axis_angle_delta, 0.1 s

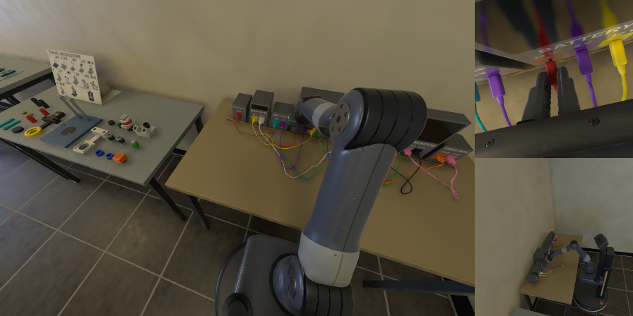R 665 80 62, 48 -1 -88, 0 -100 1, 11. Base. Camera 10 177 593, 58 19 -79, 31 -95 0

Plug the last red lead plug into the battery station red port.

position: 1.1 -0.1 0.0; rotation: 0.08 -1.00 0.03 1.8; gripper: 0.0
